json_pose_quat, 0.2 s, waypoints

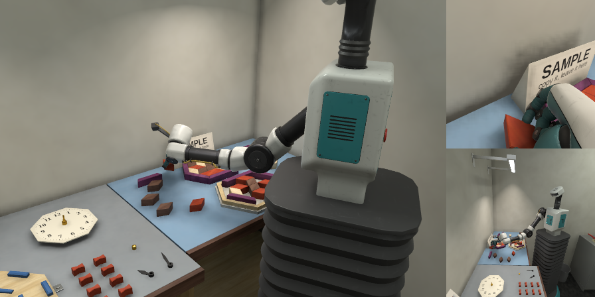R 645 -300 55, 42 6 -90, 13 -99 0, 19, tips 17 23 106, 17 70 108, 7 44 68, -10 40 59, -21 39 54. Base. Camera -64 926 730, 33 -86 -39, -93 -37 2
{"arm": {"position": [0.645, -0.300, 0.055], "rotation": [0.014, -0.974, -0.063, -0.219], "gripper": 0.019, "thumb": [0.017, 0.023, 0.106], "index": [0.017, 0.070, 0.108], "middle": [0.007, 0.044, 0.068], "ring": [-0.010, 0.040, 0.059], "little": [-0.021, 0.039, 0.054]}, "base": [0.000, 0.000, 0.000]}

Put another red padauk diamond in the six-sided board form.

{"arm": {"position": [0.600, -0.296, 0.075], "rotation": [0.029, -0.968, -0.125, -0.216], "gripper": 0.004, "thumb": [0.017, 0.028, 0.104], "index": [0.018, 0.063, 0.105], "middle": [0.007, 0.044, 0.064], "ring": [-0.010, 0.041, 0.057], "little": [-0.021, 0.040, 0.052]}, "base": [0.001, 0.000, 0.000]}
